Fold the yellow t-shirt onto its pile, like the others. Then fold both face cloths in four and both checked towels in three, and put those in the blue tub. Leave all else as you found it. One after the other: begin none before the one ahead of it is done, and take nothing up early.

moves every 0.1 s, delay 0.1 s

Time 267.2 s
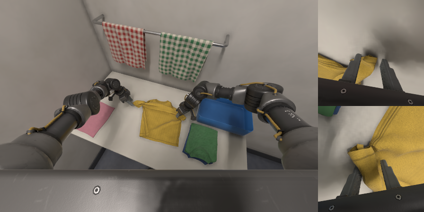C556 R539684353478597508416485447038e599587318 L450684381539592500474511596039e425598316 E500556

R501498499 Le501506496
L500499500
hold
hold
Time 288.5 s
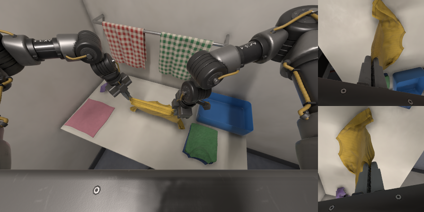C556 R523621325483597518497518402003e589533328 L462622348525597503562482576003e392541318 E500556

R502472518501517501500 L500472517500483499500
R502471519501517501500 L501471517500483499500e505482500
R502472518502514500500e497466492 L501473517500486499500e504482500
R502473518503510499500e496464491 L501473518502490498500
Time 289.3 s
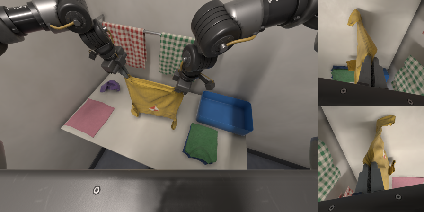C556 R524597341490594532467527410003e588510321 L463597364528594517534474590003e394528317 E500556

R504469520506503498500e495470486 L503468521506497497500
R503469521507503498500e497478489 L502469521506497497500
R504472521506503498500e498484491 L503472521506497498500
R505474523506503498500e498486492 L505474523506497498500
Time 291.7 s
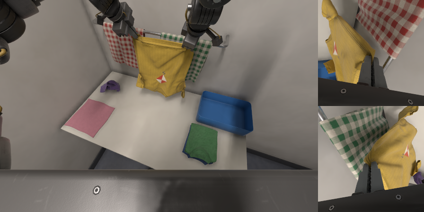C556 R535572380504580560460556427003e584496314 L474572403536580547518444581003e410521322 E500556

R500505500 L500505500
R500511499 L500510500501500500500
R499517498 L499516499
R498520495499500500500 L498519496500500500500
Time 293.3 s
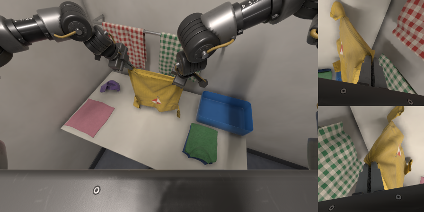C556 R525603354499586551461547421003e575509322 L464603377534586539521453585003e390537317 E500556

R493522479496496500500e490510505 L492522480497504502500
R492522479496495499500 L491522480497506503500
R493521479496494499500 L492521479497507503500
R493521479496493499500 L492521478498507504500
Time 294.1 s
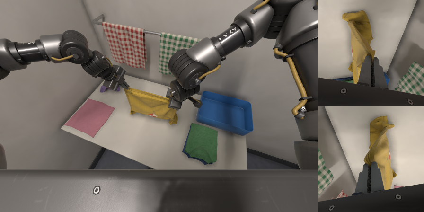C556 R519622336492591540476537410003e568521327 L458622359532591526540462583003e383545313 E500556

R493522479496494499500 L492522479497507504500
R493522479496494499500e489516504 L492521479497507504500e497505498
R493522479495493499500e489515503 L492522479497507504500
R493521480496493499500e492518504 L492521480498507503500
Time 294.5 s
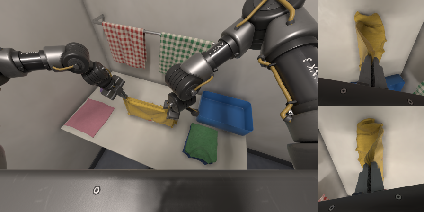C556 R515631327490594533486532406003e563529329 L455631350529594519550468580003e381548312 E500556

R493521480496493499500e492521504 L492522480498507503500
R493521480496493499500e492521503 L492522481497507504500
R493521481497490499500e492520502 L493521481498510503500
R494522481497487499500 L493521481499513503500
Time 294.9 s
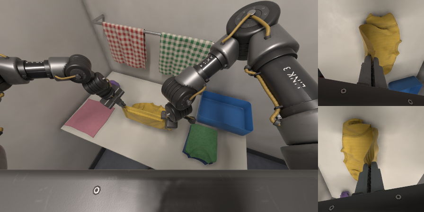C556 R512641318488595527498527404003e560538330 L451641341527595512561473574003e379553311 E500556

R493521480498485499500 L493521481500515502500
R493521481499484498500 L493521481500516502500
R493521481499483498500 L492521481500517502500
R493521481498483499500 L492521482500517502500
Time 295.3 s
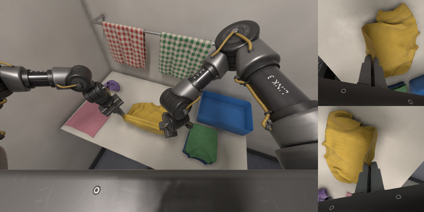C556 R509650310484596521522525405003e557548331 L448650333526596506578475558003e378558309 E500556

R494521481498484499500 L493521481500516502500
R495521482499484499500 L494520482500516502500
R494521482499483499500 L494521482500517502500
R493520482499484499500 L493521482500516502500
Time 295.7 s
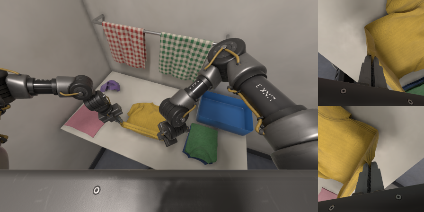C556 R506659302481597515545522413003e556559330 L445659325524597499590477536003e377563307 E500556

R494520482499484498500e492519496 L493521482500516502500e502508500
R494520482499484498500e493519496 L493520483500516502500e503507501
R493520482499484499500e498525495 L493520482500516502500
R494520482499484499500e502530494 L493520482501517501500
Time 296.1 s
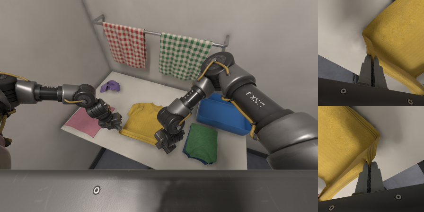C556 R503669294480598509565520427003e554569328 L442669317521598494597480514003e378568307 E500556

R494520483500483499500e501529493 L494519483501517500500
R494519483501483500500e501528492 L494519483501516500500
R494519483502484500500e501528491 L494519483501516499500
R494519483502484500500e500527490 L493519483501516499500
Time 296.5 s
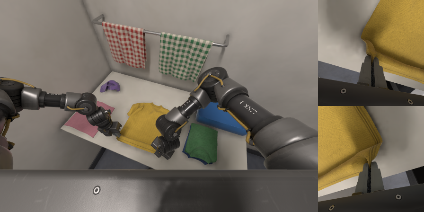C556 R501677287480598505581520445003e554581325 L440677310519598490597480489003e378572306 E500556

R494517485502485500500e501524491 L494517485502515499500
R495515486501487500500e503524490 L495515486501514499500
R497511489501490500500 L496511490501511499500
R498508493501493500500 L498508493501507500500
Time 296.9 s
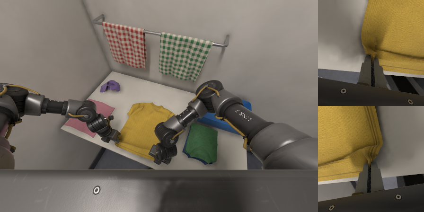C556 R499684281479598503590521462003e554591321 L438684304519597488593478469003e378576304 E500556

R499504496500496500500 L498504496
R500501499500498500500 L499501499500501500500
R500500500 L500500500
hold
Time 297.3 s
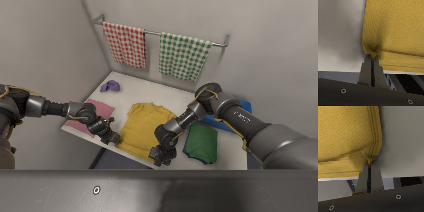C556 R498685280479598502592521466003e554592320 L437685303518598488592479466003e378577304 E500556

hold
R500503499 L500503499
R500506499 L499506498
hold
hold
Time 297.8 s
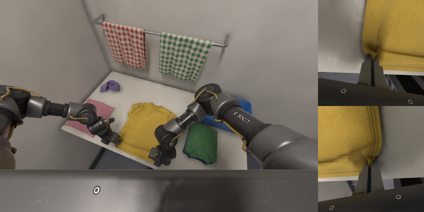C556 R498687280479598502592521466003e554593320 L437687302518598488592479466003e378578303 E500556

R500500500 L500500500501501501500
hold
L500500500500500500500
hold
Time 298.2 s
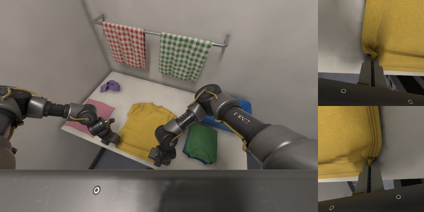C556 R498687280479598502592521466003e554593319 L437687302517598488592480466003e378578304 E500556

hold
R502500499500500500521 L498500501500500500521
R504500498 L497500501
R505500498 L496500502
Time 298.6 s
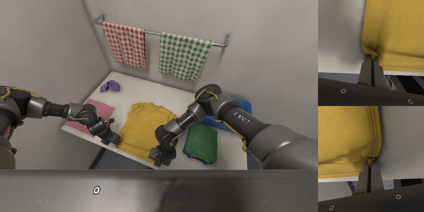C556 R499687280479598502592521466008e555593319 L436687303518598488592479466014e378578303 E500556

R504500498 L496500502
R504500498 L496500501
R504500499 L496500501
hold
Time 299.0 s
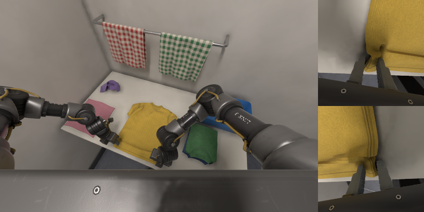C556 R500687279479598502592521466024e556593320 L434687303518598488592479466024e376577302 E500556

hold
hold
R504500496501501500500 L495500500501500500500
R508499493502501500500e506509496 L489499501502500500500
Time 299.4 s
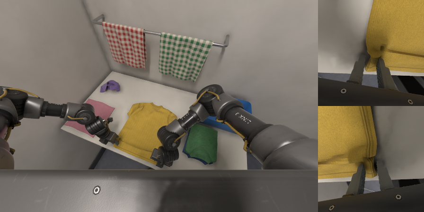C556 R501687278479598503592521466024e556594319 L433687304518598489592479466024e376577302 E500556

R513498490503501499500e510514494 L484499501502499499500
R515497490503501499500 L483497502503499499500
R514494493503500499500 L484494505503500499500
R514490497 L487489507
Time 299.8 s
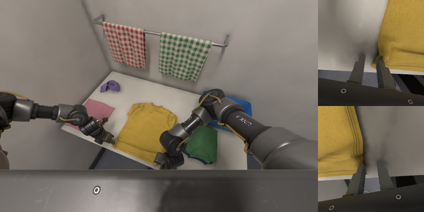C556 R507685275480598507592521466024e559597318 L426685305519598492592480466024e370575297 E500556

R513482502 L490482510
R513477505500500500503 L494477512500500500503
R513477506 L499477512
R513479505500500499505 L503479510500500500504
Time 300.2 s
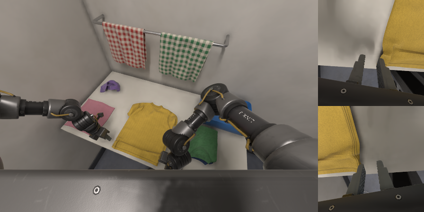C556 R513676276480598507591522466024e561591321 L423677309519598493592479466027e367568296 E500556

R513480505 L504481511500500501500e503485508
R514481506500500499503 L504482512500500501503
R515481507499500498500 L506482513500500501500
R515482506499500499503 L506483514500500501503
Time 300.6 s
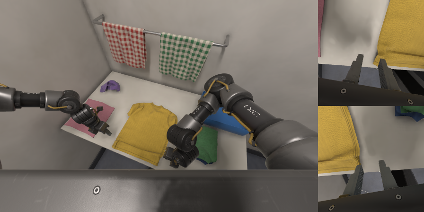C556 R519668279481598507592520466032e562582325 L425668315518598493592480466032e368562299 E500556

R515482506500500499500 L506484516500500501500
R515482507 L507484517501500501503
R514483507499500499500 L507486516501500501500
R513486507499500499503 L506489515
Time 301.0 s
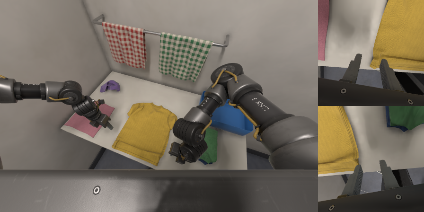C556 R525660282482598506592519466035e568573328 L428662322517598494592482465038e371558303 E500556

R511489505 L505492513500500501500
R508493504 L503494509
R503496502 L502496504
hold
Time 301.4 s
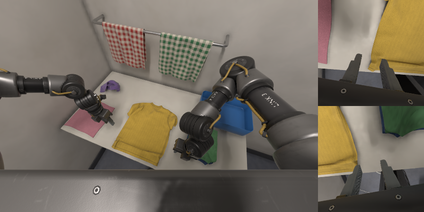C556 R529656284483598506592518466038e572569329 L429659326516599494592483466038e373556305 E500556

L500500500
R500500500
R501500501500501499500 L501500499
R501499505500502499500 L505500496
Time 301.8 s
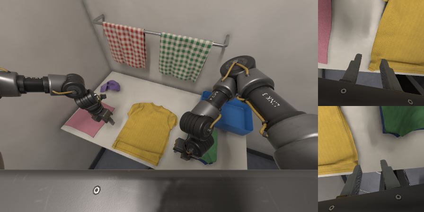C556 R529656284483598506592518465038e571569329 L430659326516599494592483465038e373557305 E500556

R501498509499504500500 L510500491
R503497515498507500500 L516500485
R504497520498510499500 L521500481500500501500
R504497524498512499500e518485500 L525500479e515502512
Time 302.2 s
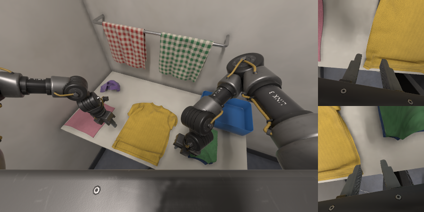C556 R530655290485599506588516456038e578566329 L436659320516599494592483465038e376558307 E500556

R503497526498512499500 L527500477500500501497
R503497527498513499500 L528500477
R503498526498513499497 L529500477500500501500
R504499526498513499500 L529500477
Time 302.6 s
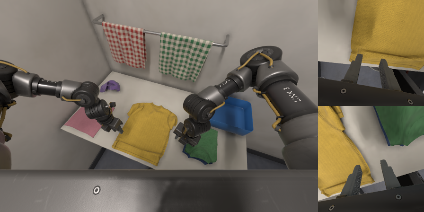C556 R531654301488599505578513439038e586560329 L448659310514599495593485466035e385560314 E500556

R504499527497513499500 L529500478
R503499527497513499500 L530500479500500501500
R502500526498512499500 L530500480
R502502526499508499500 L530501482
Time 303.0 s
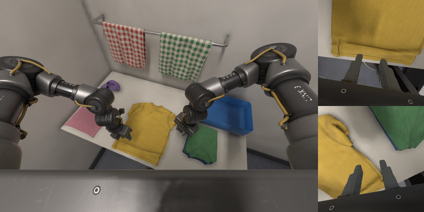C556 R532654313490599503565509425035e590558328 L461659301513599495593486466035e399564321 E500556

R502503526500503499500e502496500 L530502482499500501500e541506515
R502506526500501499500e500498500 L530505482498500501500e542507513
R502510526500500499500 L531507483498501501500
R502513525499500499500 L531510483498501501500
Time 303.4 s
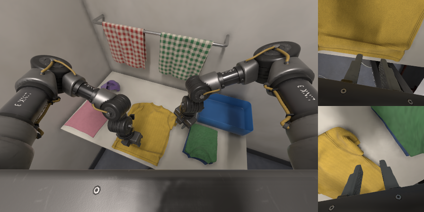C556 R533657325492600503563507423035e591557328 L475661293512599493593486466035e418568327 E500556

R502516525500500498500 L530511483498500500500
R501518525500500498500 L530513483497500500500
R500519525 L530514484
R501519523500500499500 L528513486498500501500
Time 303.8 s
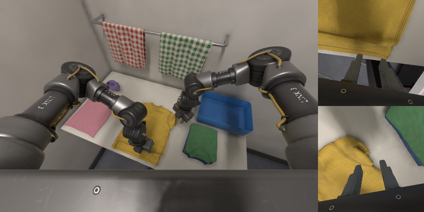C556 R533664336494600502563505423035e588562328 L488667286511599489593486466035e434576327 E500556

R502518520 L526512488
R500514516 L520510491499500500500
R500511511 L514507493499501500500
R500505506 L507504497
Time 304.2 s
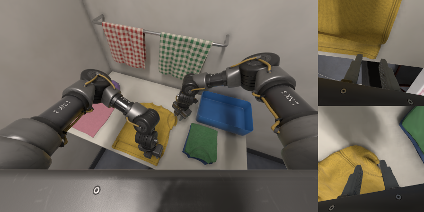C556 R533671343495600501563504423035e585566328 L497671282510599487593486466035e443581325 E500556

R499501502500500499500 L502501498
hold
R500500500
hold
